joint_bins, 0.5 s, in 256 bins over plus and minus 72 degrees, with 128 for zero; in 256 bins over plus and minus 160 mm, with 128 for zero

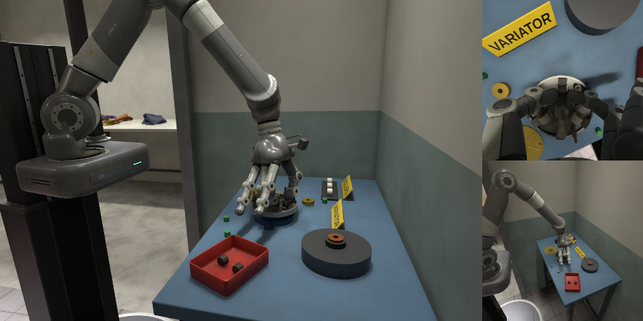R joints -43 31 -23 114 -9 32 128, 572 164 55, 23 -12 -96, -37 -93 3, 14, tips 0 -19 157, 30 122 159, 0 17 160, -30 125 157. Torso joints 764. Base. Camera 781 -529 361, -41 87 -26, 91 41 -4

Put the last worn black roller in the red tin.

128 128 128 128 128 128 128 0 128 129 126 128 125 131 128 125 125 128 124 131 128 128 128 128
